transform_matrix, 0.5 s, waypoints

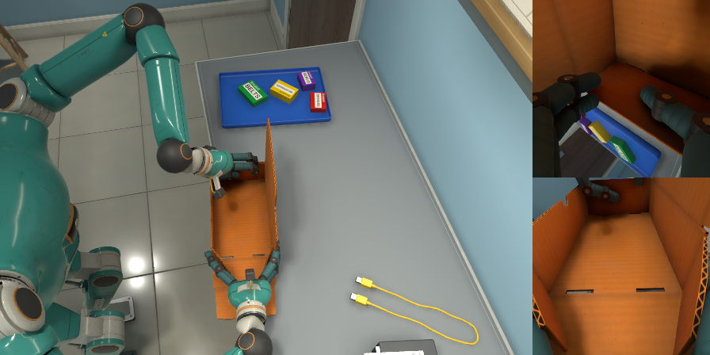R 529 -128 28, 12 96 -25, 99 -12 1, 126, tips 0 -85 140, 12 69 148, -12 68 147. L 561 70 61, 63 23 -74, -77 18 -61, 38, tips 0 27 145, 12 -27 146, -12 -29 147. Base. Camera 467 -567 991, 13 54 -83, 98 -21 1
right matrix: 0.021 0.993 0.116 0.529 0.247 -0.117 0.962 -0.128 0.969 0.009 -0.247 0.028; gripper: 0.126; thumb: 0.000 -0.085 0.140; index: 0.012 0.069 0.148; middle: -0.012 0.068 0.147
left matrix: 0.002 -0.775 0.632 0.561 -0.957 0.182 0.225 0.070 -0.289 -0.605 -0.741 0.061; gripper: 0.038; thumb: 0.000 0.027 0.145; index: 0.012 -0.027 0.146; middle: -0.012 -0.029 0.147
base: 0.000 0.000 0.000

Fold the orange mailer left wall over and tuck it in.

right matrix: 0.028 0.993 0.117 0.532 0.251 -0.121 0.960 -0.130 0.968 0.003 -0.252 0.027; gripper: 0.121; thumb: 0.000 -0.068 0.148; index: 0.012 0.057 0.150; middle: -0.012 0.053 0.149
left matrix: 0.008 -0.781 0.625 0.560 -0.967 0.153 0.204 0.075 -0.255 -0.606 -0.754 0.068; gripper: 0.014; index: 0.012 -0.026 0.147; middle: -0.012 0.008 0.134
